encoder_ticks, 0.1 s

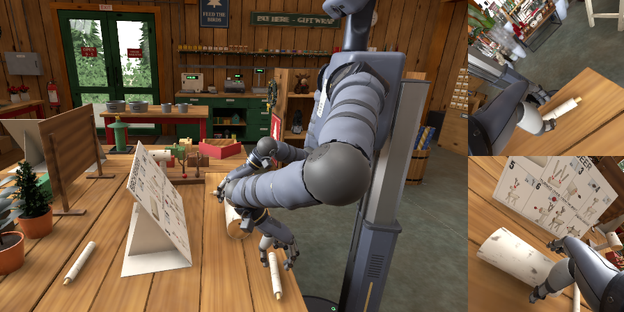R joints 5 4 -51 112 -15 -83 34, 384 49 82, 0 0 -100, 96 28 0, 96, tips 15 -12 123, 21 106 124, 4 106 125, -13 107 122, -28 104 102. L joints 37 71 -80 116 87 -83 -128, 222 326 57, 0 0 -100, 99 17 0, 38, tips 15 -20 125, 23 -73 126, 6 -73 125, -10 -40 66, -21 -39 60. Torso joints 862. Base. Camera 227 934 562, 18 -93 -33, -98 -20 2
2109,2088,1464,3328,1880,1107,2439,96,15,-12,123,21,106,124,4,106,125,-13,107,122,-28,104,102,2473,2858,1135,3365,3041,1101,591,38,15,-20,125,23,-73,126,6,-73,125,-10,-40,66,-21,-39,60,862,0,0,2048

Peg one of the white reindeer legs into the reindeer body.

2098,2096,1464,3295,1874,1152,2452,96,15,-12,123,21,106,124,4,106,125,-13,107,122,-28,104,102,2473,2858,1135,3365,3041,1101,591,38,15,-20,125,23,-73,125,6,-73,125,-10,-40,65,-21,-39,60,862,0,0,2048
